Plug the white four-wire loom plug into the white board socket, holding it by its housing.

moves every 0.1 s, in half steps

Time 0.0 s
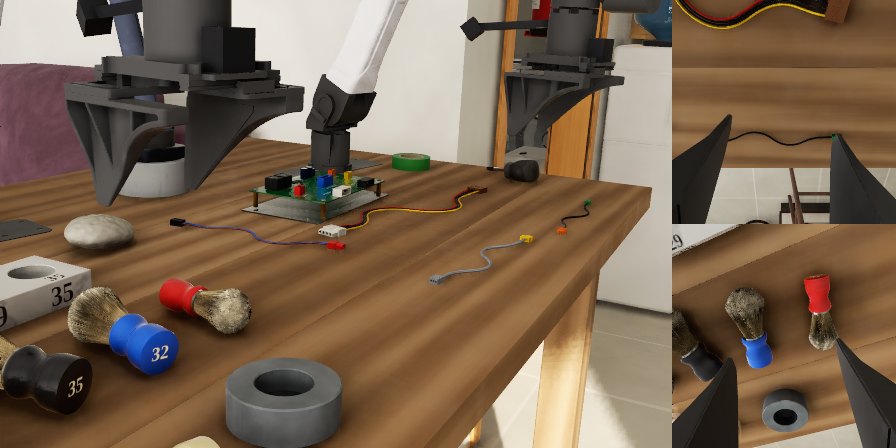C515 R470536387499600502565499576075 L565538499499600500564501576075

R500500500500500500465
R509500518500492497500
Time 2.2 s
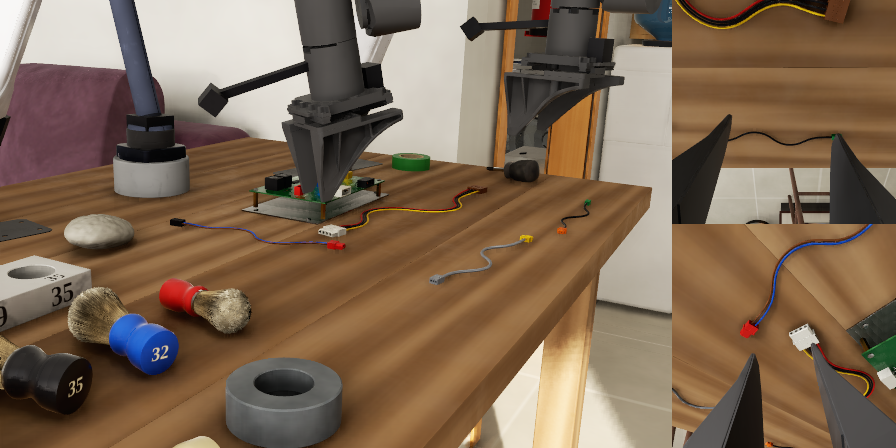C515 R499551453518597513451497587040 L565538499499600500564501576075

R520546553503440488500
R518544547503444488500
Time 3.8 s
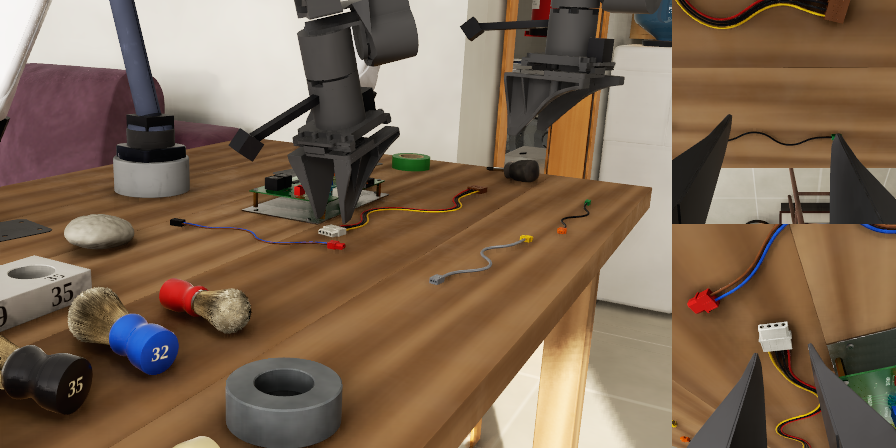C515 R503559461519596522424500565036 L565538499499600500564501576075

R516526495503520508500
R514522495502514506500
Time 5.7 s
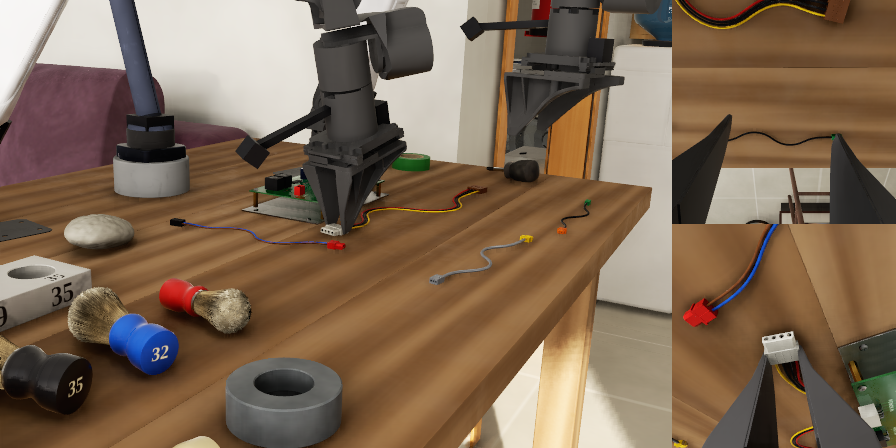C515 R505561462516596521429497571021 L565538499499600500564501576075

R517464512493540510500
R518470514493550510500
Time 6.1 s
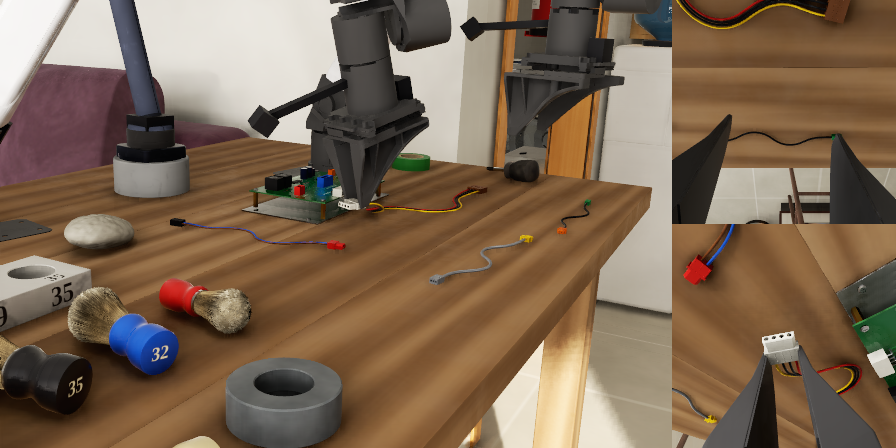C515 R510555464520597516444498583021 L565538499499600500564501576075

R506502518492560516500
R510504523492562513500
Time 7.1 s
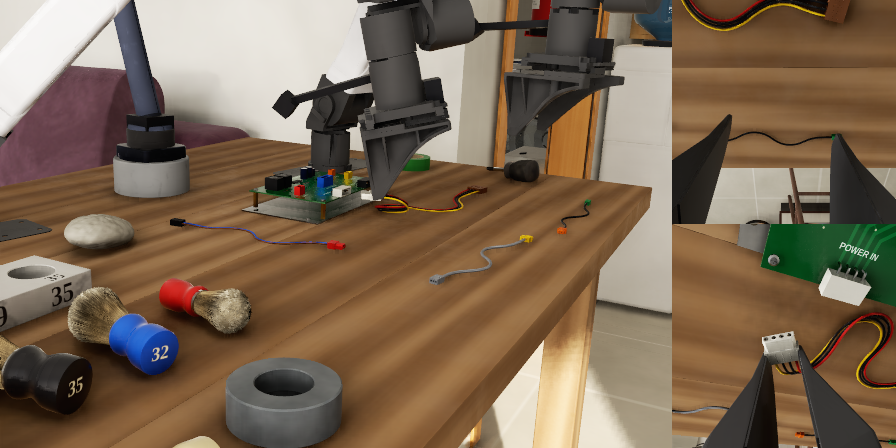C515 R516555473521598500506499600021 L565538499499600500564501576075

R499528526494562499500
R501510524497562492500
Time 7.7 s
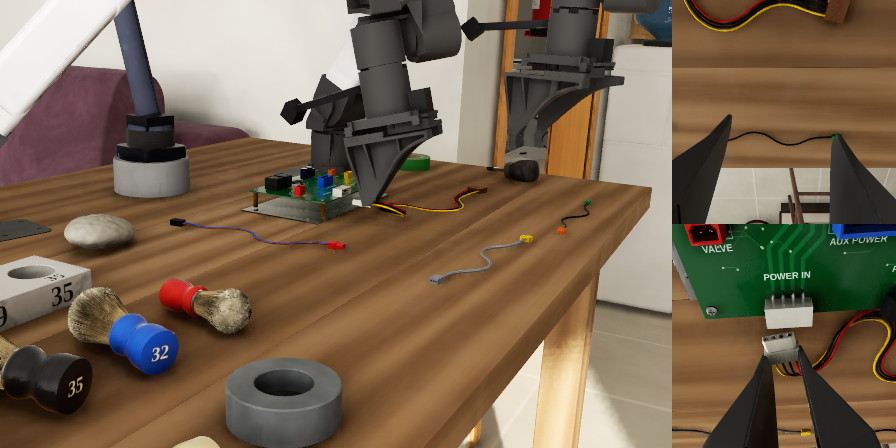C515 R514557477521597490541500591021 L565538499499600500564501576075

R506470508501536482500
R509474506502528483500
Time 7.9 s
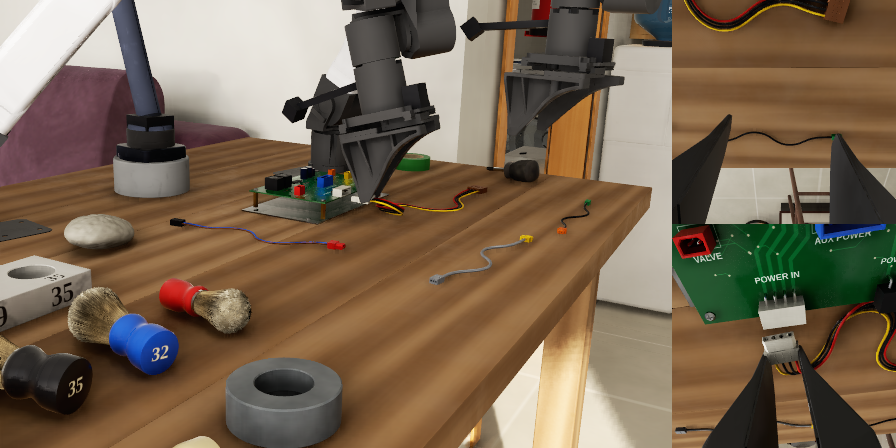C515 R514556477523597489548499588021 L565538499499600500564501576075

hold
hold
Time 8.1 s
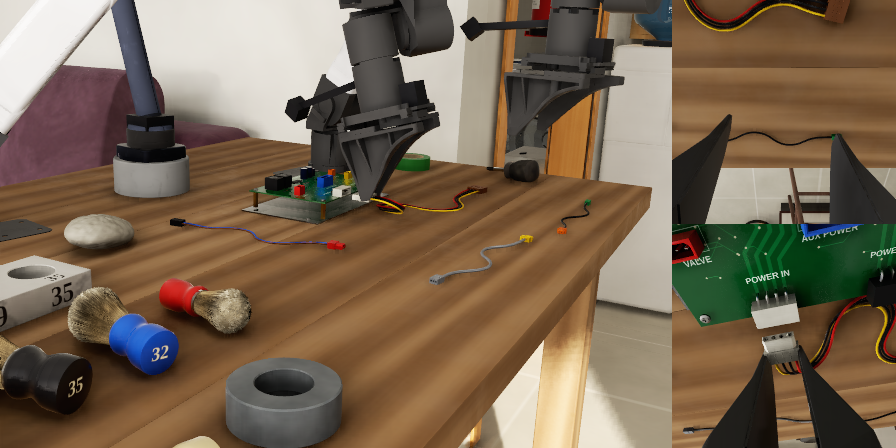C515 R514556477524596488552498586021 L565538499499600500564501576075

hold
hold
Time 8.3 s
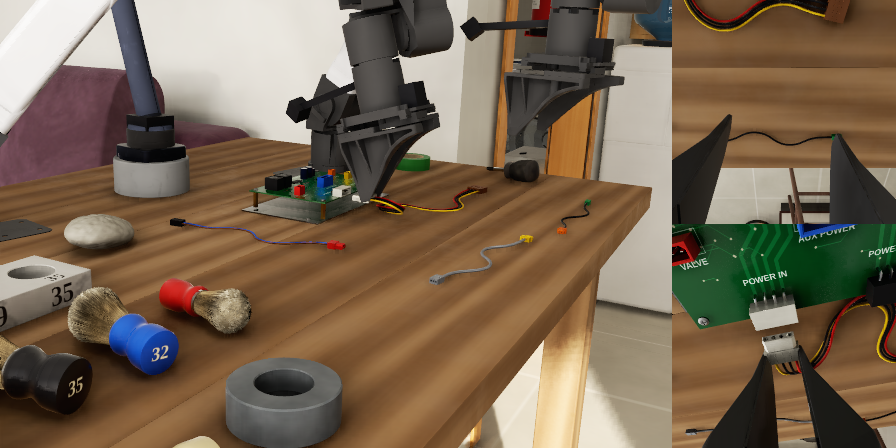C515 R514556477524596488553498585021 L565538499499600500564501576075

R500474510504504495500
R496470518508502497500
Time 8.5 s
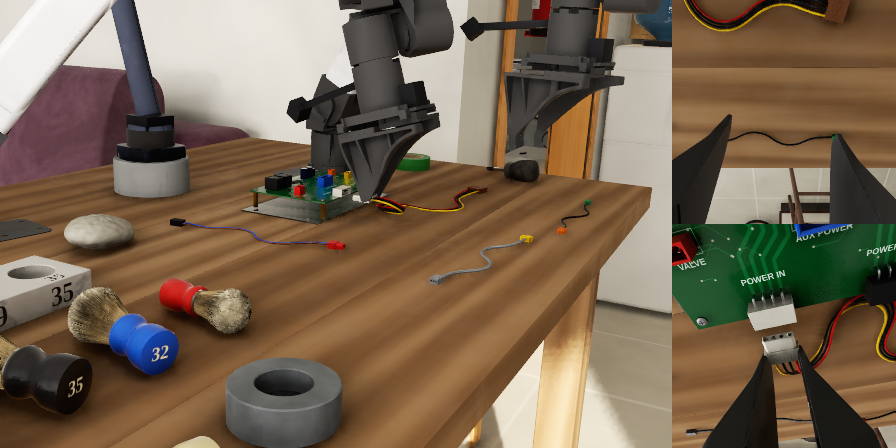C515 R514556477524596488553497585021 L565538499499600500564501576075

R493466520509502498500
R490466523
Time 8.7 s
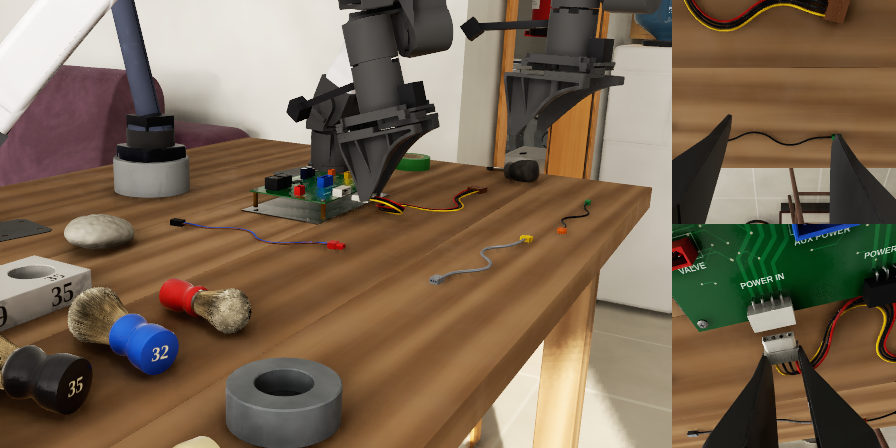C515 R514556478523597489554497584021 L565538499499600500564501576075

R487472520507500500500
R486476518506500501500
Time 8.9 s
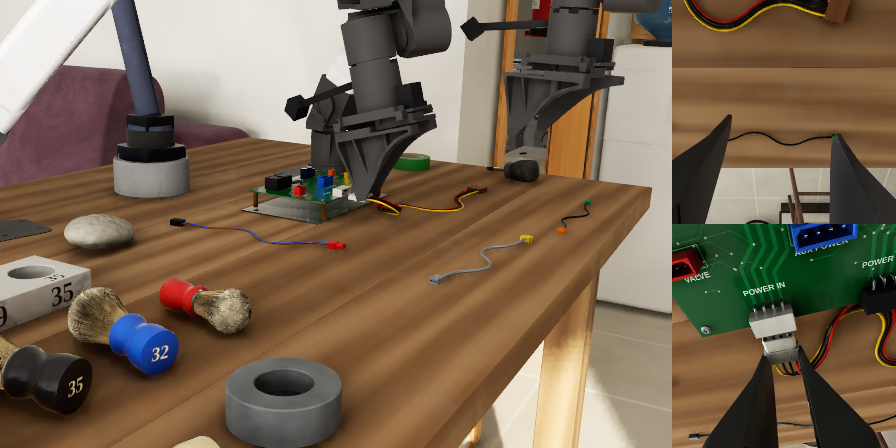C515 R513556479522597489554497584021 L565538499499600500564501576075

R488478514
hold
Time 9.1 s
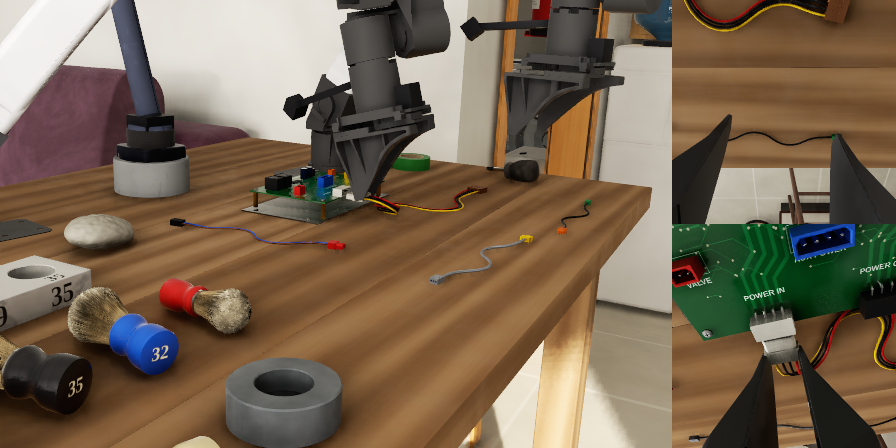C515 R512556479521597489554497584021 L565538499499600500564501576075

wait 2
R494478509503498498500
R493478508502498496500
R490478510502496496500
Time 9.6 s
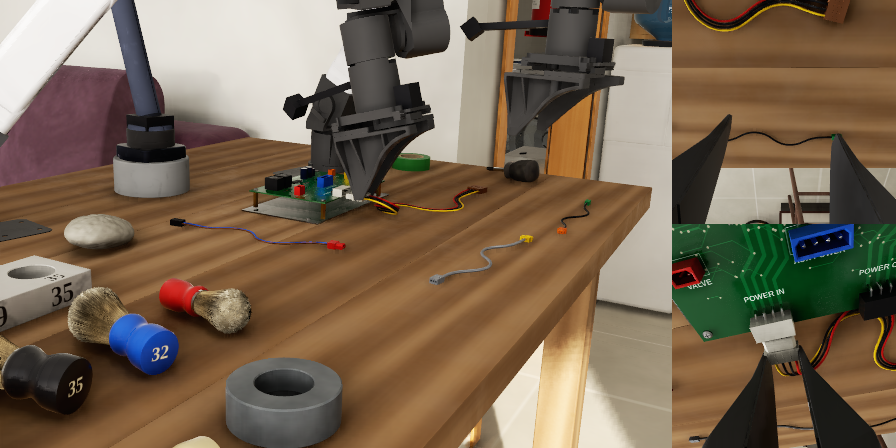C515 R512556479521597489554497584021 L565538499499600500564501576075

R488476511
R487476512
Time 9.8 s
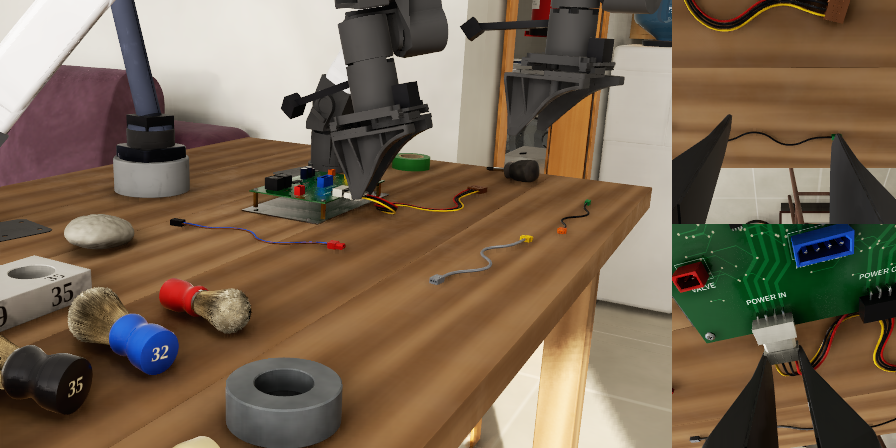C515 R511556480521597490553498585021 L565538499499600500564501576075

R488478511502496496500
R484480515503496500500
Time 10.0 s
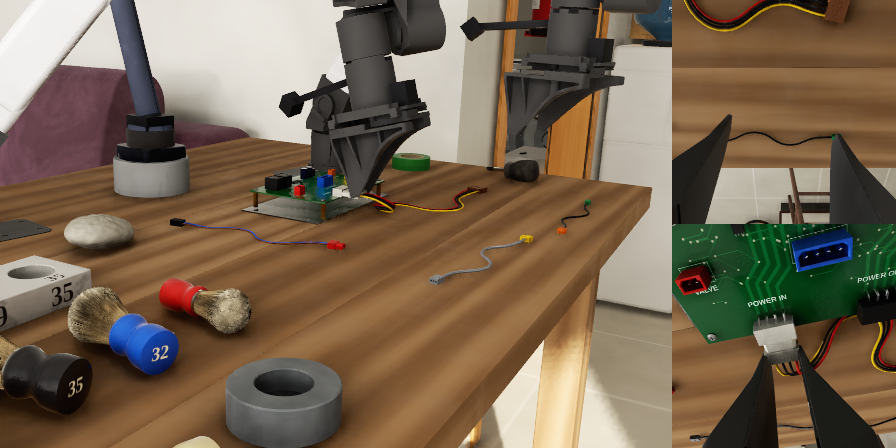C515 R511556480521597490553497585021 L565538499499600500564501576075

R476484518504496505500
R462486523506494511500
R449486529506492515500
R449486529508492517500
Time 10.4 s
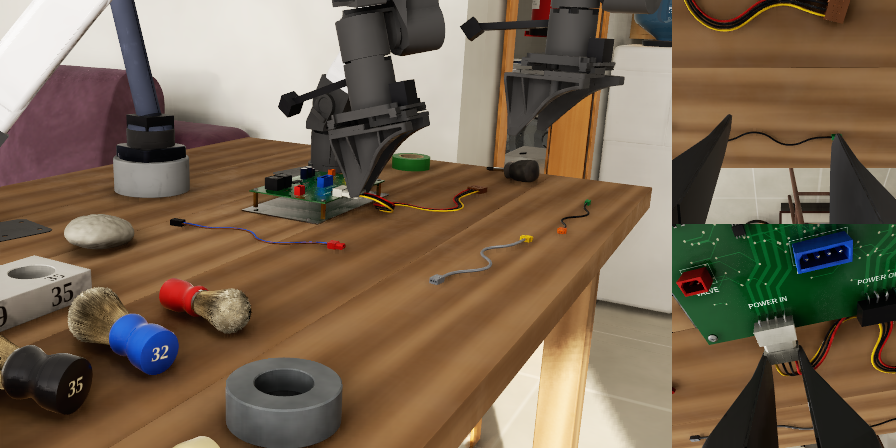C515 R510556480521597490552498585021 L565538499499600500564501576075

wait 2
R441490532509488518500
R429492536510486523500
R409492542511484532500
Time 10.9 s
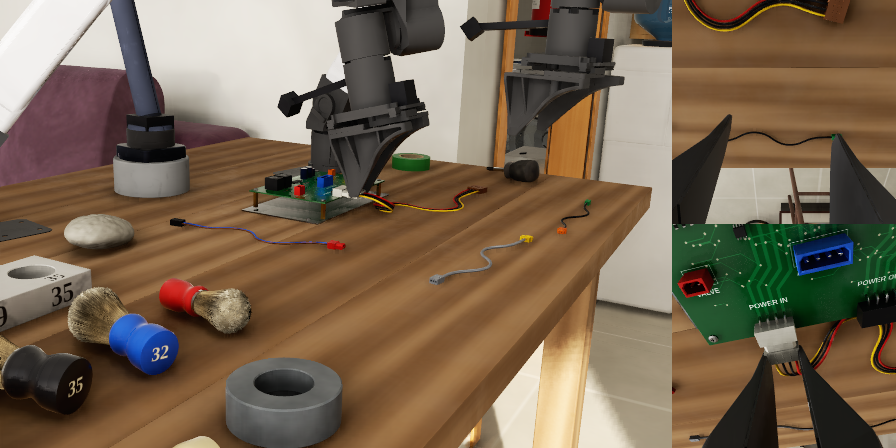C515 R510556481520597490552498586021 L565538499499600500564501576075

R389492546513484538500
R371492552515484546500
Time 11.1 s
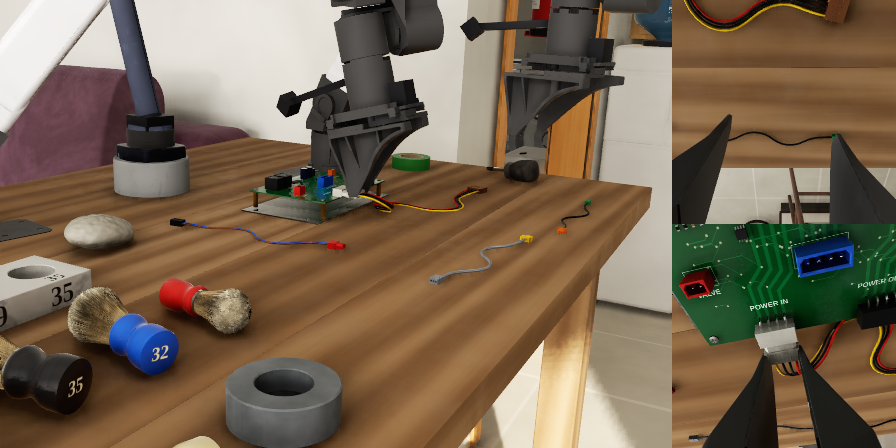C515 R509556481520597490551498586021 L565538499499600500564501576075

R349492559517484555500
R317488570520484570500
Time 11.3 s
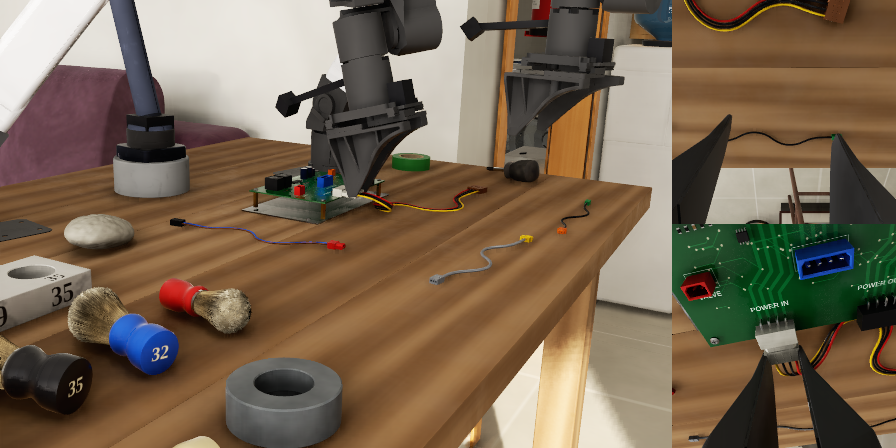C515 R509556481520597490551498586021 L565538499499600500564501576075

R282482580524482585500
R245472587528482600500
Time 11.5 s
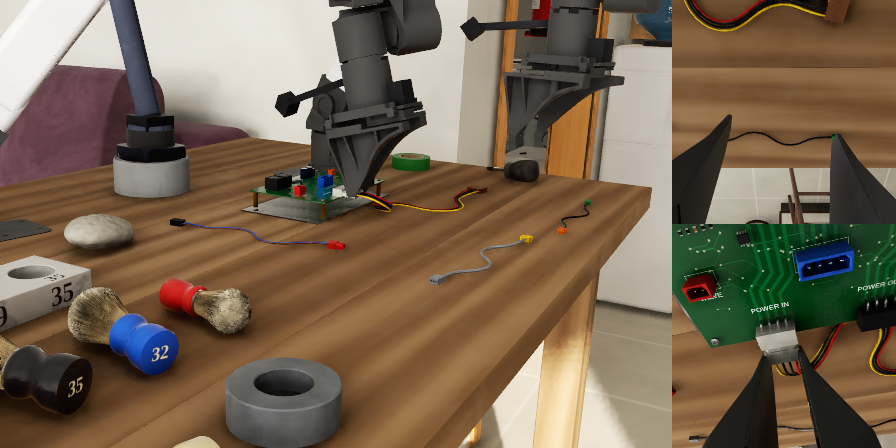C515 R508556481520598490551498586021 L565538499499600500564501576075

R217464593530482610500
R212462593530480613500
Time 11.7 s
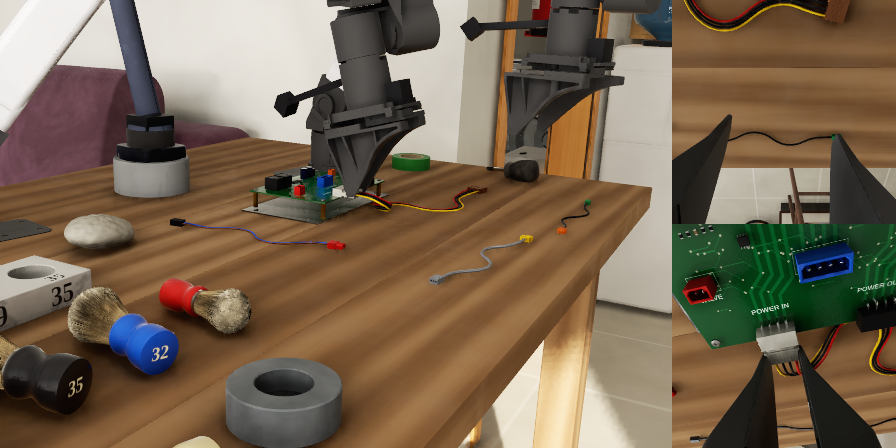C515 R508556482520597491551498586021 L565538499499600500564501576075

hold
R215462590530480615500
hold
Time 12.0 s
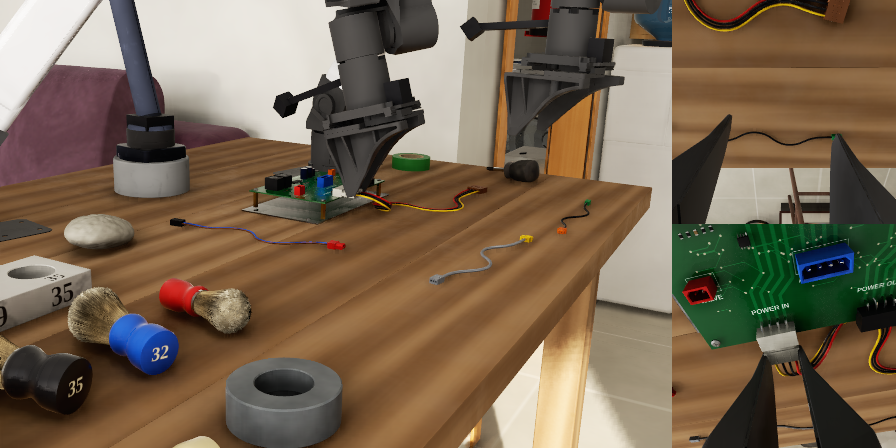C515 R508556482521597491551497586021 L565538499499600500564501576075

hold
R249470582526482601500
R283478574522482586500
R317482563518484574500
R351488552515486559500
R386490541511488544500
R408492534508490534500
R388490544511488544500
R357488556515486559500
R319484566518482574500
R287478576522482589500
R260472584525480599500
R236466589525480609500
R216460595528480620500
R198454598530480625500
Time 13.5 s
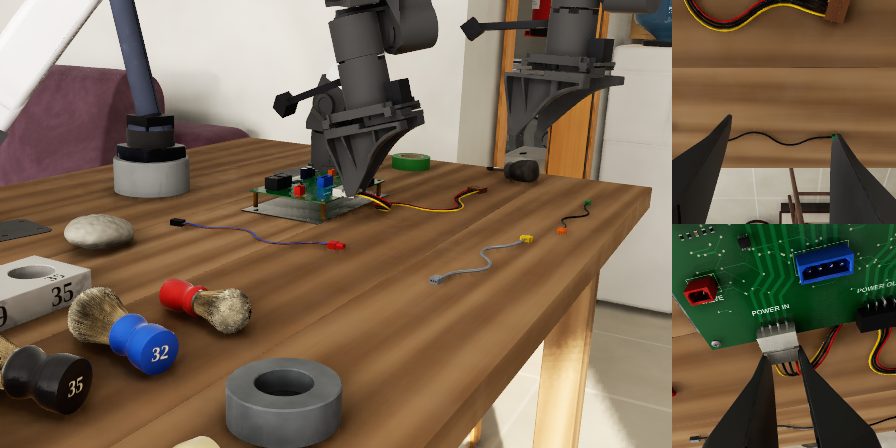C515 R507556482520598491550498586021 L565538499499600500564501576075

R195452597529480628500
hold
R203452594530482625500
hold
R500500500500500500500 L500500500
hold
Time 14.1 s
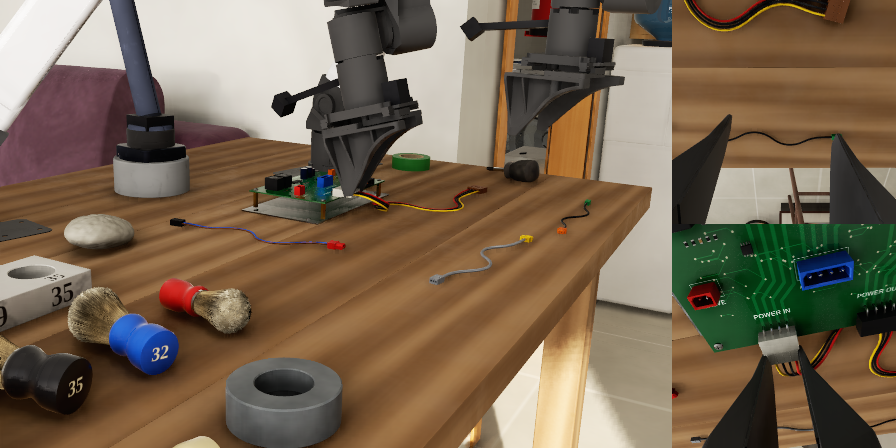C515 R508556482521597490551498586021 L565538499499600500565501576075

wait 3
R516494495495500494500
R539490485494502485500
R545488483492502483500
R544488485492502483500
hold
hold
R516494501498498494500
R494500509501496504519
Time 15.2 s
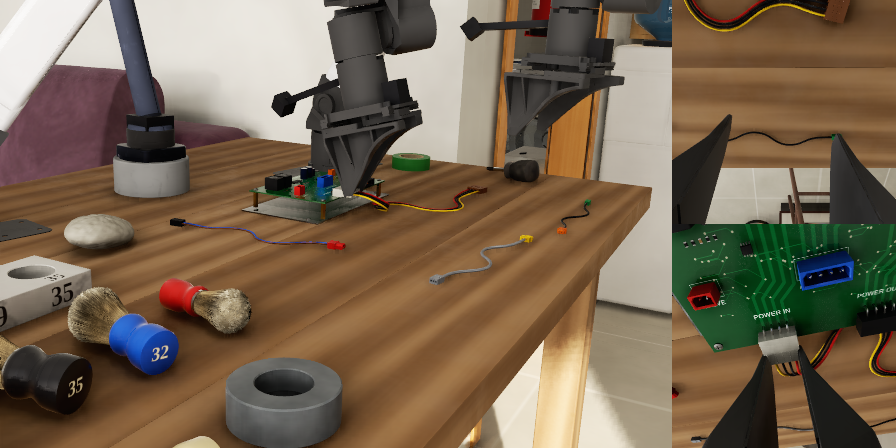C515 R509556481522597489552497585021 L565538499499600500565501576075

R488500511
R490500510502496506500
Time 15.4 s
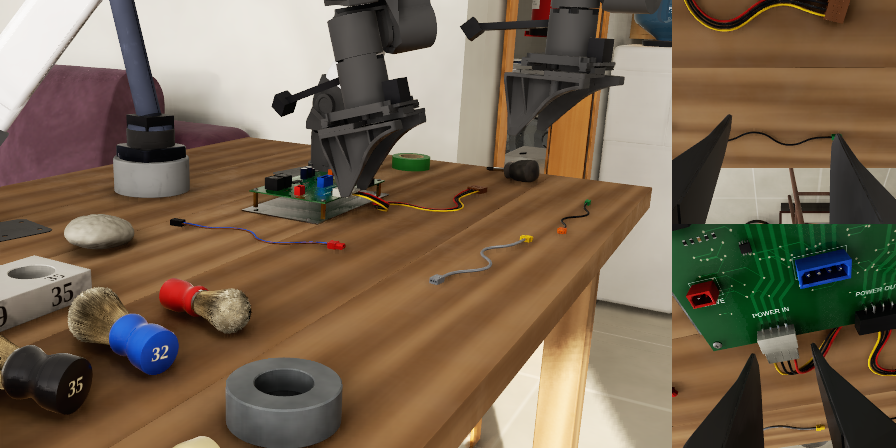C515 R509555481522597490552497586040 L565538499499600500565501576075

hold
R492498506
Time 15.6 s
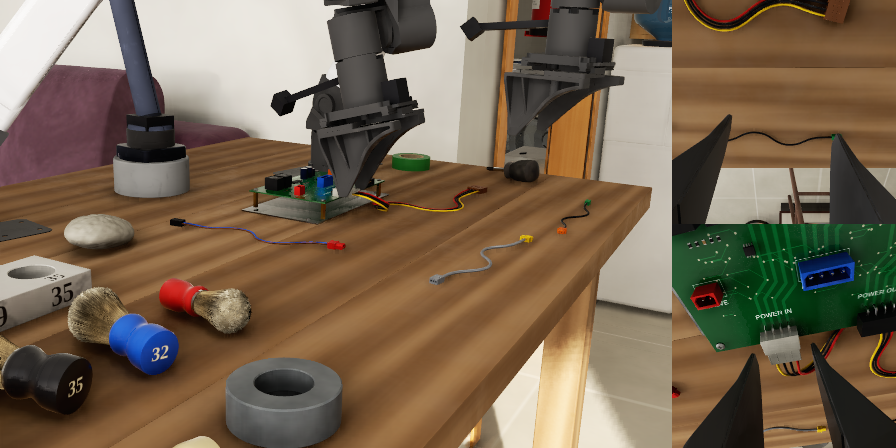C515 R508555481521597490552498586040 L565538499499600500565501576075

R498478507501496502500
R503456508502496499500
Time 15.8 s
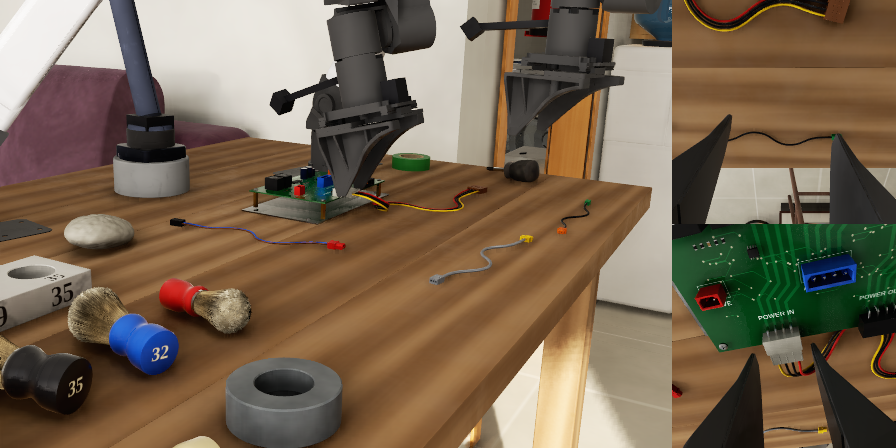C515 R508555481521597490552498586040 L565538499499600500565501576075

R505446504501496502500
R506444495499494506500
